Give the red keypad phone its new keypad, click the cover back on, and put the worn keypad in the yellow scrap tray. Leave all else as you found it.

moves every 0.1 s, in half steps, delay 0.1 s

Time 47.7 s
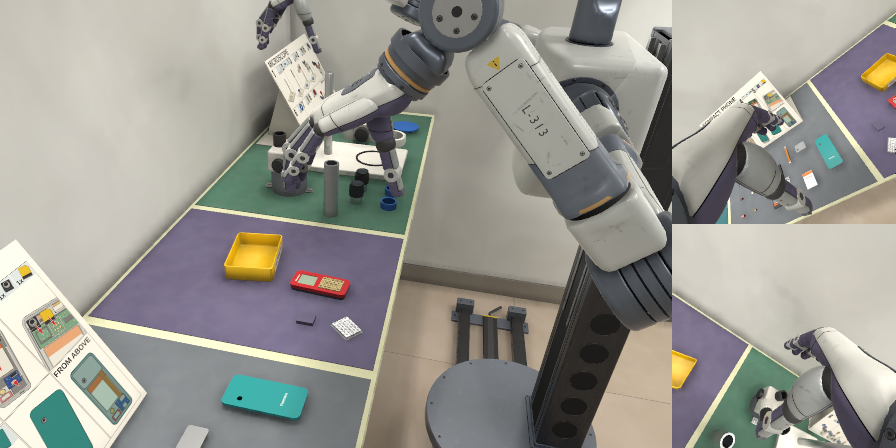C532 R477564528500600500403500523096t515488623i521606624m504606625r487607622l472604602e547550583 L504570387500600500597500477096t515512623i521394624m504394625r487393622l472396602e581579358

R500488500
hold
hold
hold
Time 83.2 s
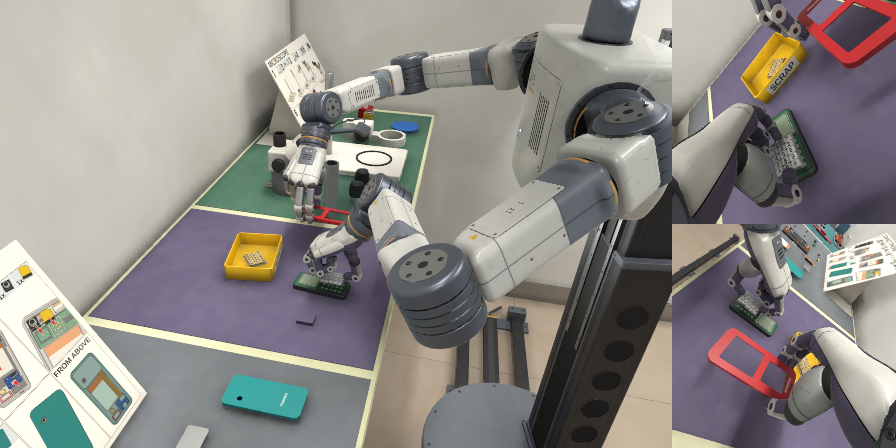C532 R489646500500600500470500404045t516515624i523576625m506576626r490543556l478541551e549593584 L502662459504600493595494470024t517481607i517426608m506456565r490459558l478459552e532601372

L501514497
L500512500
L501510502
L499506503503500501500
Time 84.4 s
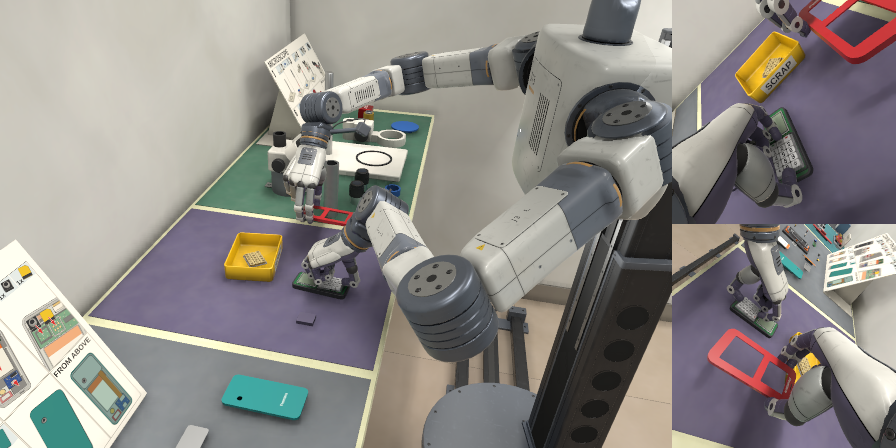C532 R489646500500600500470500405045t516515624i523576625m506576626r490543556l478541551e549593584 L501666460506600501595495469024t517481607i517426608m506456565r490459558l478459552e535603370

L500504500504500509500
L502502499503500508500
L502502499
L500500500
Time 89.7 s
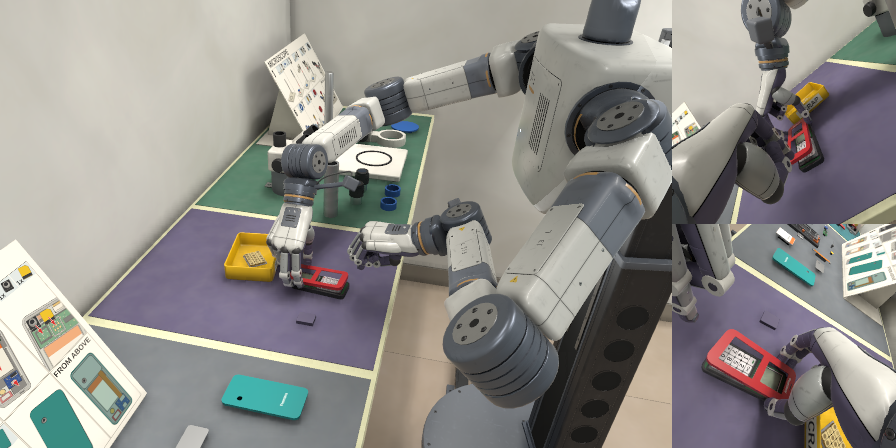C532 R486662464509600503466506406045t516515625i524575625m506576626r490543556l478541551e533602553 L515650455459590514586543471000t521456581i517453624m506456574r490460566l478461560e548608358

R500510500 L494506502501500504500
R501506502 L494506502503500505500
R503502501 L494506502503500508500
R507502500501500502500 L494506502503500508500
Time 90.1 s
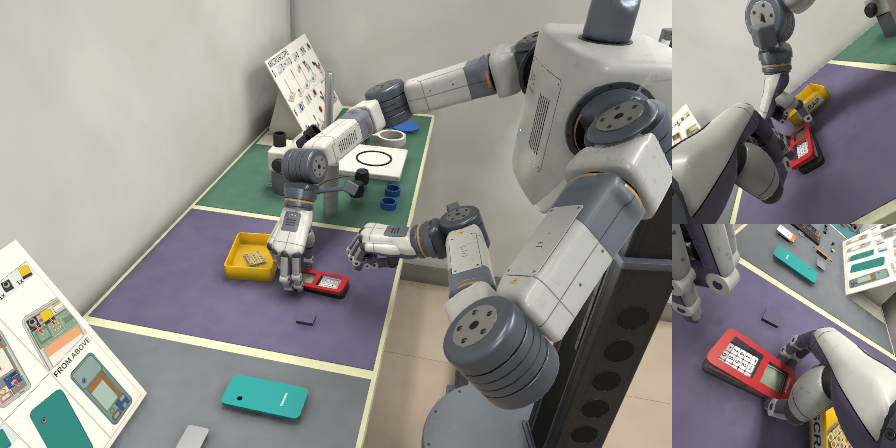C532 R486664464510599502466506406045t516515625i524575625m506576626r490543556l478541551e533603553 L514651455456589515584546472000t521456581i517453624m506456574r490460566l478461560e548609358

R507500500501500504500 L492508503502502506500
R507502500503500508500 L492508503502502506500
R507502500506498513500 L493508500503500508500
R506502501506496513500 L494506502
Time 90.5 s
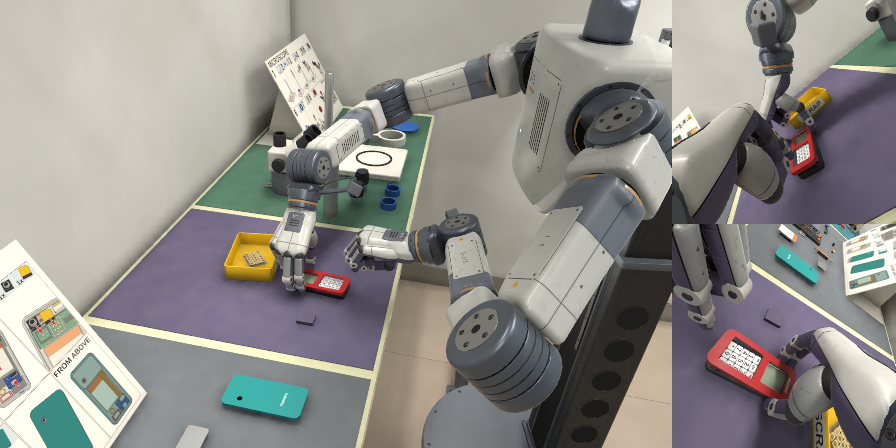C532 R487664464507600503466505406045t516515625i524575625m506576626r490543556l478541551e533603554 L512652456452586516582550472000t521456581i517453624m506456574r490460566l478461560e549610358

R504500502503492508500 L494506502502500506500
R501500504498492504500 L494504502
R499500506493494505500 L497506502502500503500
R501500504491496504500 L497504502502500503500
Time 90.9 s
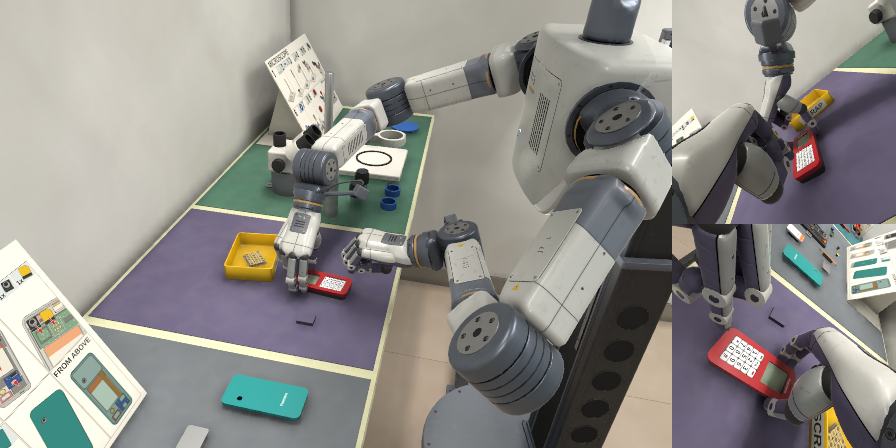C532 R488664464501600506469505405045t516515625i524576625m506575626r490543556l478541551e534603555 L511653456449584517580554473000t521456581i517453624m506456574r490460566l478461560e550612358

R502500503491498504500
R501500502492500503500
hold
R500500500
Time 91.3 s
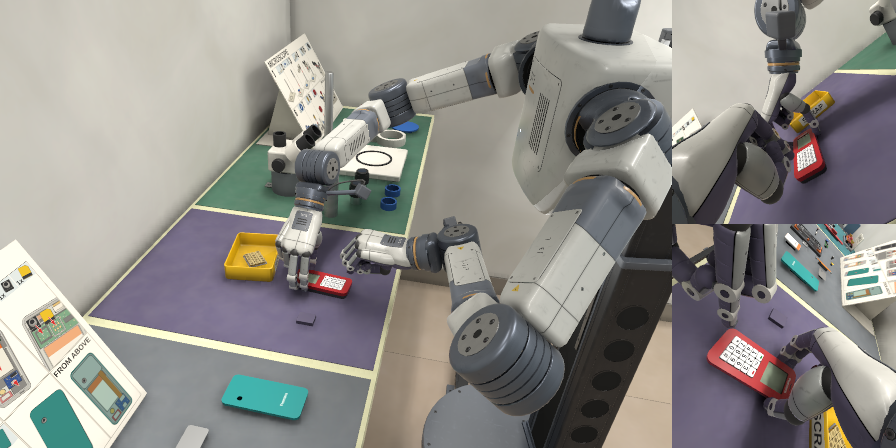C532 R488664465498600500471499404045t516515625i524575625m506575626r490543556l478541551e536604558 L511654456448583518579555473000t521456581i517453624m506456574r490460566l478461560e550612359

hold
hold
L480506506501500504500
L461512515502498506500e485504517
L443520523504498509500e478508528
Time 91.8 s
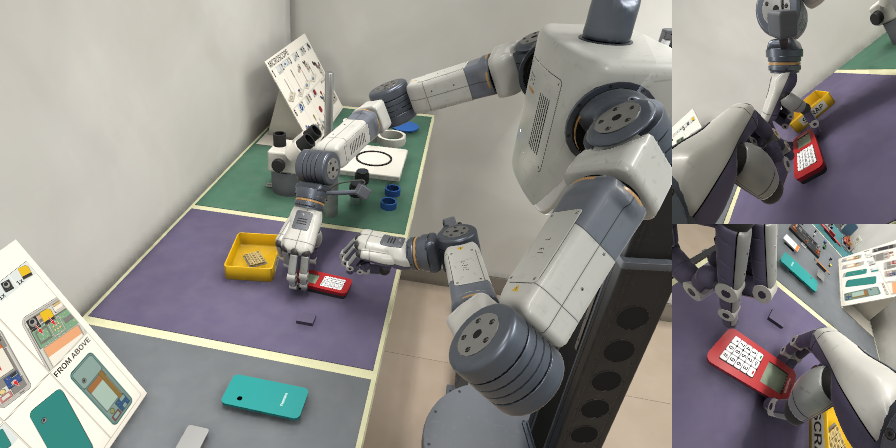C532 R488664465497600499471498404045t516515625i524575625m506575626r490543556l478541551e536604558 L510654457447583518578556473000t521456581i517453624m506456574r490460566l478461560e550612359

L435524526504498509500e477510530
L446530520503500508500
R500500500 L465532512
L485530506
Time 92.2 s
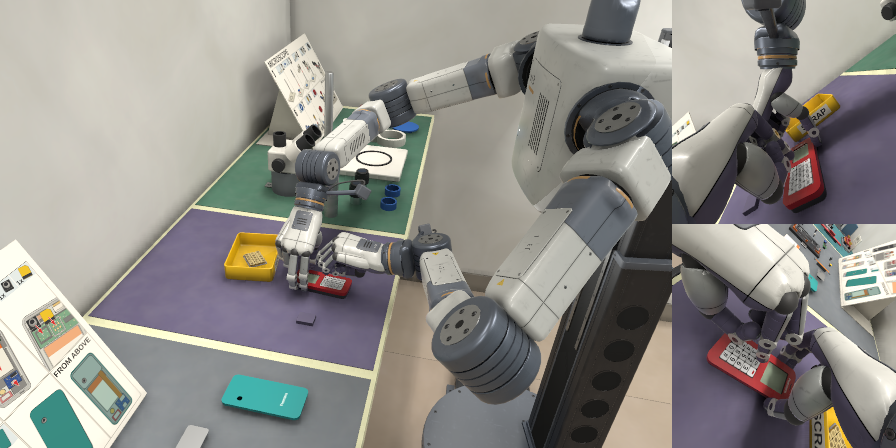C532 R488665465498600499470498404045t516515625i524575625m506575626r490543556l478541551e536605558 L498659461442579519575561475000t521456581i517453624m506456574r490460566l478461560e546614365

L496522501
L500518500
L500520500
L500524500
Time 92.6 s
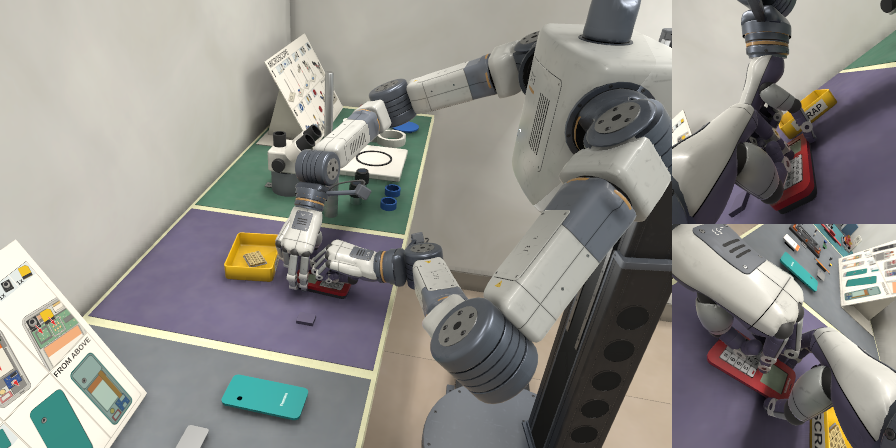C532 R488665465498600499470498404045t516515625i524576625m506575626r490543556l478541551e536605558 L496663462441578520574562475000t521456581i517452624m506456574r490460566l478461560e547616366

R500502500 L499530498
L498536497e500508507
L498538497e498508508
R499500498 L498538497i500503499
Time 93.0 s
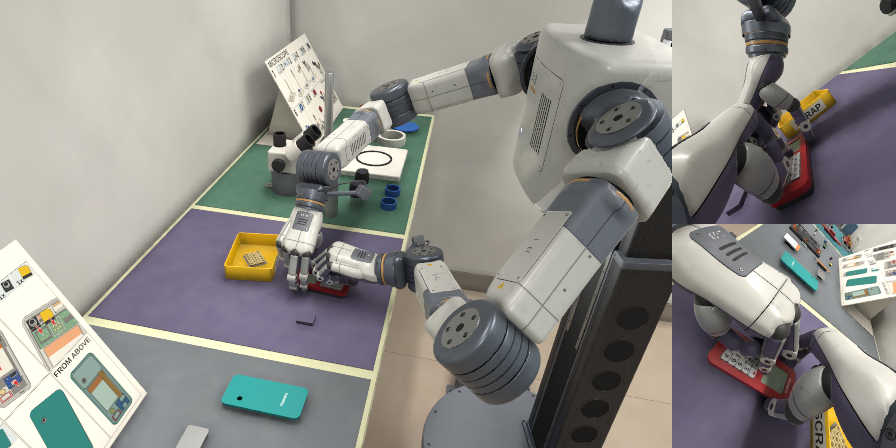C532 R488665465497600499470498405045t515515625i524576626m506576626r490543556l478541551e536605558 L496664462440577521573563476000t521456581i517450625m506456574r490460566l478461560e547617367

L495534496
L495518496i501505498
L497498495i501506498
L504474495497498495500
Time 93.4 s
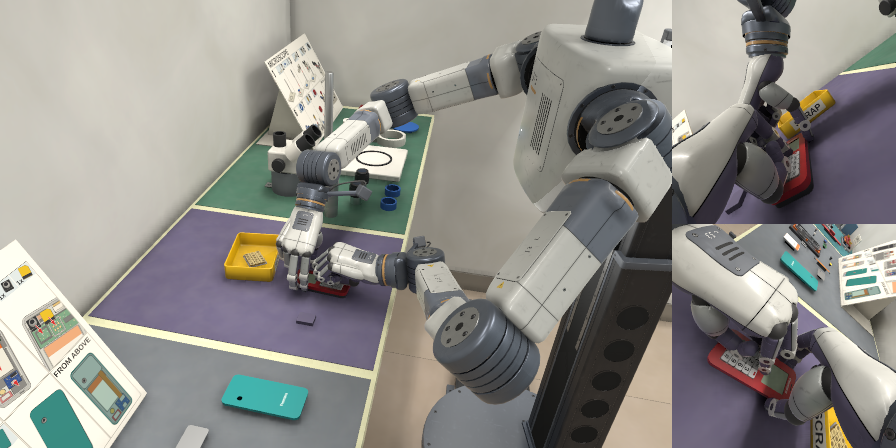C532 R488665465497600499470498405045t515515625i524576626m506576626r490543556l478541551e536605558 L496664462440577521573564476000t521456581i517448626m506456574r490460566l478461560e547617367

L520456491497498495500i501505498e497478485
R500496500 L551446482498500494500i500502499e506476477
R500494500 L573456476497500492500i500499500e516482467
R500492500 L572470477497500492500i499496502e519492472
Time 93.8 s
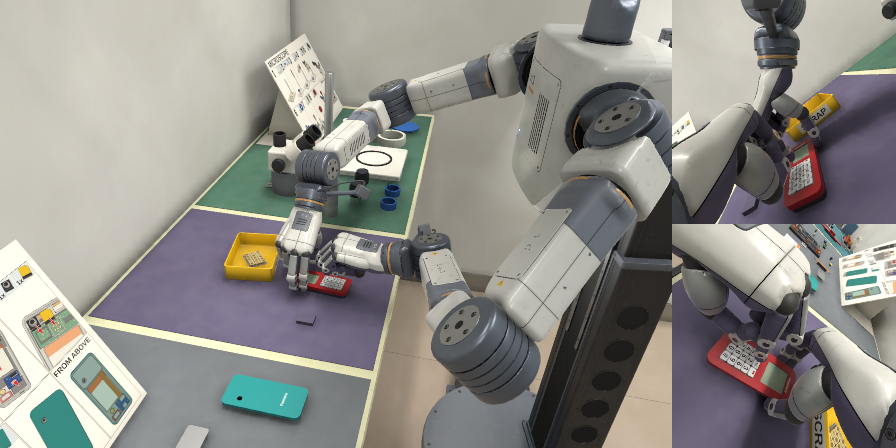C532 R488665465498600499471498404045t516515625i524576626m506576626r490543556l478541551e536605558 L500657460443580519576560475000t521456581i518456623m506456574r490460566l478461560e547614363

R500492500 L553480482497500492500
L528490491i500498501
L509496496i500499500
hold
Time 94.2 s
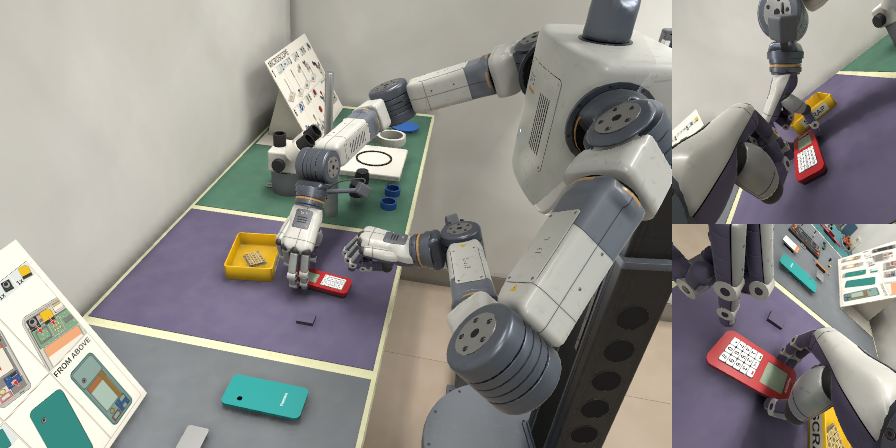C532 R488663465498600499471498404045t516515625i524576626m506576626r490543556l478541551e536604558 L512652457447583518579556474000t521456581i517452624m506456574r490460566l478461560e550613359

L500500500
Li500502500
R500500500499500498500
R500504500499500496500 Li500501500
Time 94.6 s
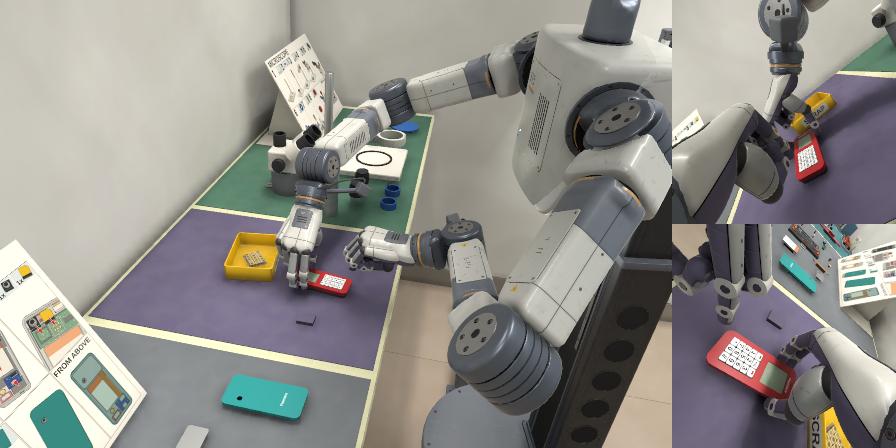C532 R488663465498600499471498404045t516515625i524576626m506576626r490543556l478541551e536604558 L512652456447583517579556474000t521456581i517452624m506456574r490460566l478461560e550613359

R497506499500500493500 Li500499501
R497508499499500491500
hold
Ri498484496
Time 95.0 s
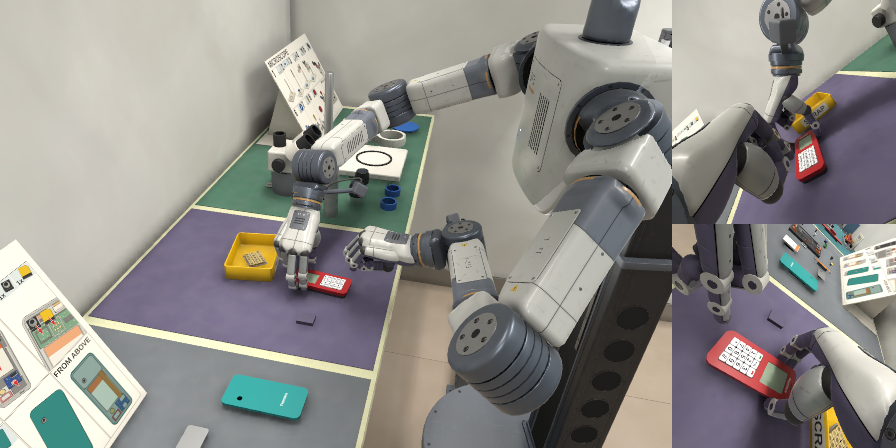C532 R488664465502600499471499404045t516515625i524576626m506576626r490543556l478541551e535605557 L512652456447583517579556474000t521456581i518453624m506456574r490460566l478461560e550613359

hold
hold
Rt501516498i499492499m500493499
Rt500501500i501500500m500500501
Rt500498500i500502500m500502500
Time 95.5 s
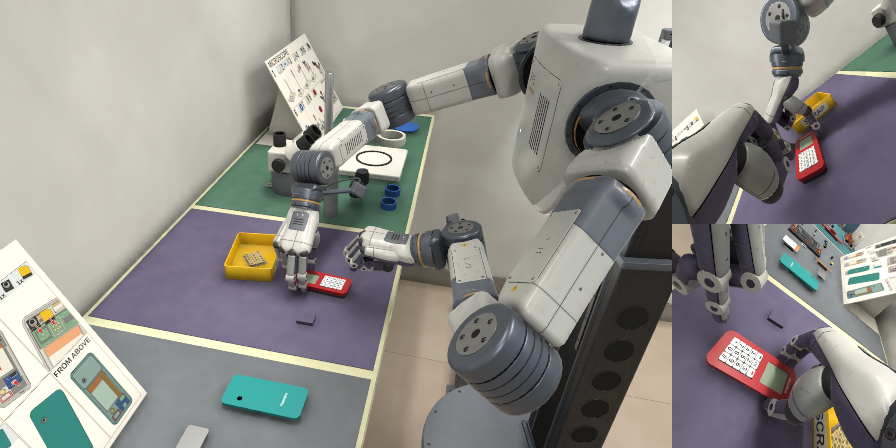C532 R488665465502600498470499404046t516515625i524576625m506575626r490543556l478541551e536605557 L512652456447583517579556474000t521456581i518453624m506456574r490460566l478461560e550613359

Rt500497500i500504500m500504500
Rt500492500i500510500m500510499r500499502l500499501
Rt500493499i500509500m500510499r500497503l501497503
Rt500496500i500505500m500506499r500499505l501498505
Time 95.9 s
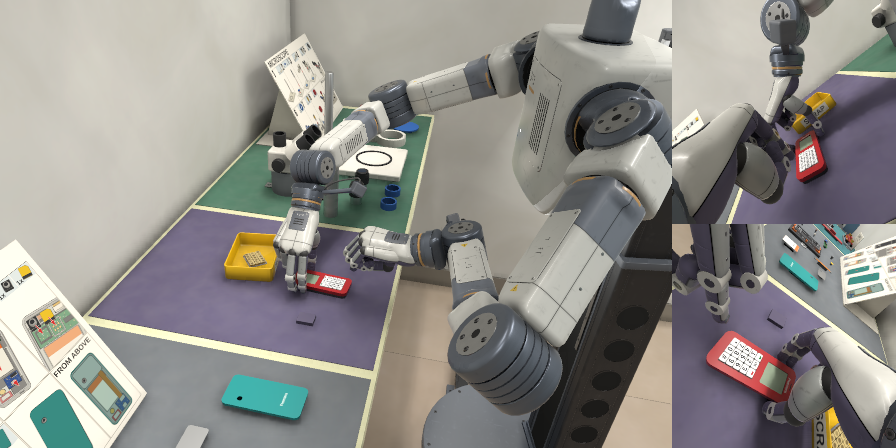C532 R488665465503600498470499404060t516508625i524584626m506583626r490542557l478541551e536605557 L512652457447583517579556474000t521456581i518453624m506456574r490460566l478461560e550613359

Rt499500500m500501500r500499503
R500490500m500499500r500500502 L500496500
R500470500501500502500r500500502l500500502e492478506 L502488499498500497500
R496444508502500503500t500501500r500500502 L504478499497500492500
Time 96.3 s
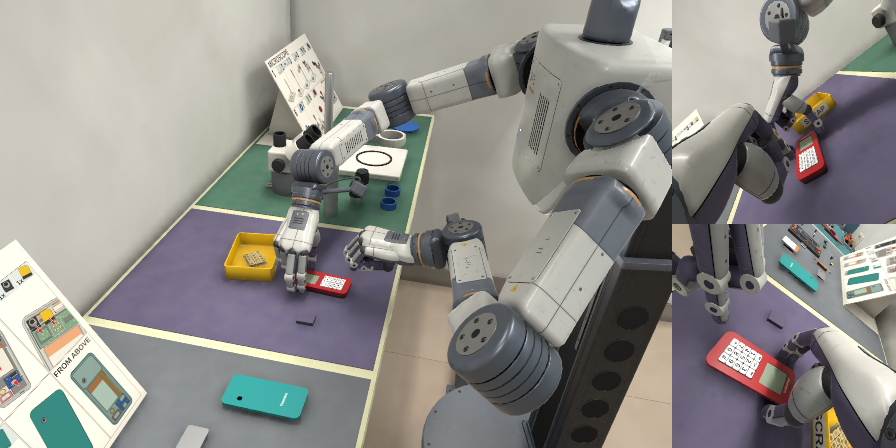C532 R488663465502600498470499404064t515507625i524586626m506586626r490541561l479539556e535605557 L512652457447583517579556474000t521456581i518453624m506456574r490460566l478461560e550613359

R488424521503502505500r500500502l500500502 L504468499496500488500
R477416540r500500502 L507462500495500486500
R468416556r500500502l501500502 L507460500495500486500
R467428557r500500502 L507466500495500486500e480476502
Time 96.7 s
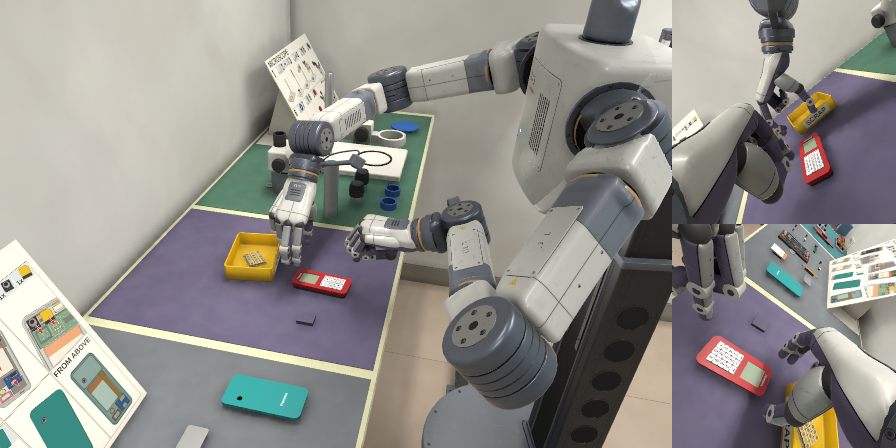C532 R484649470500600500469500405064t515507625i524586626m506586625r490541564l478539558e534597561 L513646456454587515583549473000t521456581i518453624m506456574r490460566l478461560e548610359

R471444547 L503474501498500490500
R480466531500502500500r500499501 L502484499498500494500
R490484514
hold
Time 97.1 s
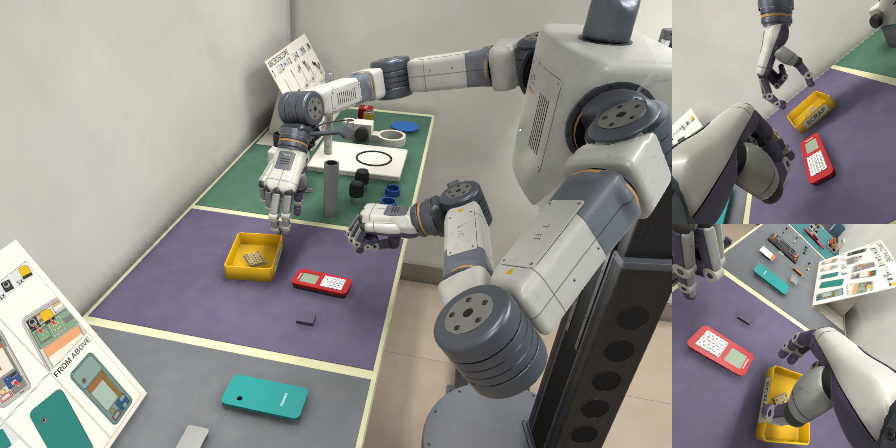C532 R479639479500600500469500405064t515507625i524586626m506586625r490540566l479539559e535591566 L514641456459590514586543472000t521456581i518453624m506456574r490460566l478461560e545606359

L500500500
hold
hold
hold
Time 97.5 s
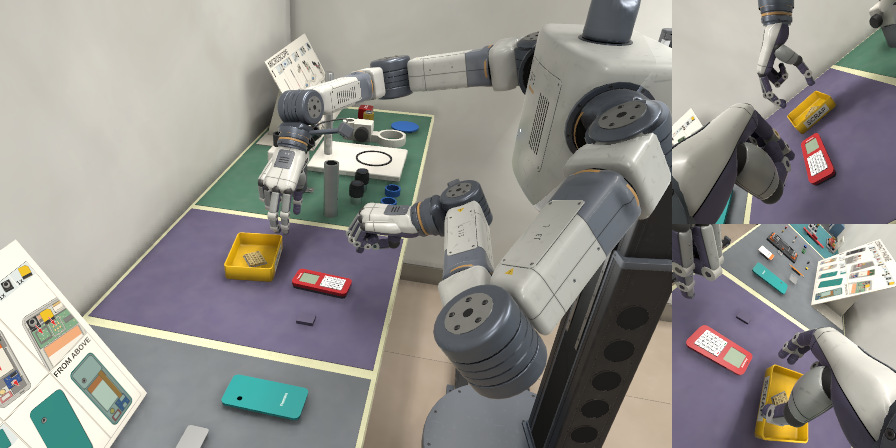C532 R479639479500600500469500405064t515507625i524586626m506586625r490540566l479539559e535591567 L514641456459590513586543472000t521456581i518453624m506456574r490460566l478461560e545606359

hold
hold
hold
hold
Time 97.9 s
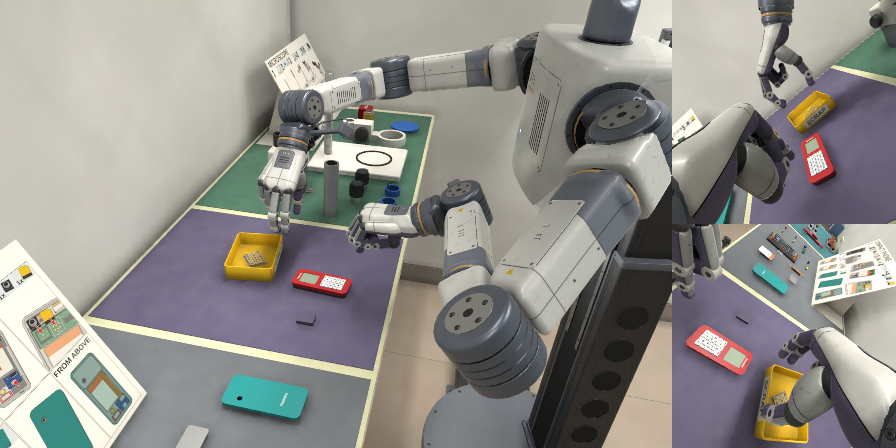C532 R479639479500600500469500405064t515507625i524586626m506586625r490540566l479539559e535591567 L514641456459590514586543472000t521456581i518453624m506456574r490460566l478461560e545606359

done
